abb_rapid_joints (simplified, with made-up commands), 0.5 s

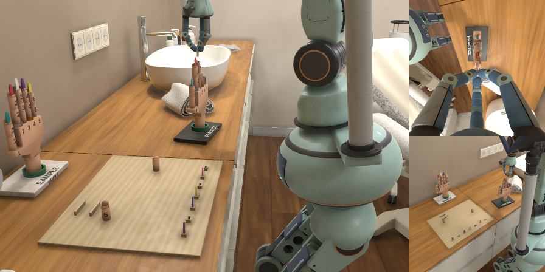R joints 25 -6 114 4 65 15, 320 -142 288, 0 0 -100, 75 -66 0, 0, tips 0 -7 147, 8 5 147, -6 3 146. Torso joints 272. Base. Camera 150 1108 482, 12 -93 -36, -99 -12 -1
MoveAbsJ [24.9,-6.4,114.0,3.8,64.9,15.2], v10, fine, tool0;
g_MoveTo 0.0;
Set_thumb [0.0,-7.4,146.9];
Set_index [8.2,5.2,146.7];
Set_middle [-5.6,3.2,145.9];
Set_torso [272.0];
Set_base [0.0,0.0,0.0];

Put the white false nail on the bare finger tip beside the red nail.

MoveAbsJ [26.4,-6.2,113.7,4.1,65.0,21.3], v20, fine, tool0;
Set_thumb [1.0,0.5,142.9];
Set_index [0.1,-2.4,141.6];
Set_middle [-0.3,-0.4,142.8];
Set_base [0.1,0.0,0.0];
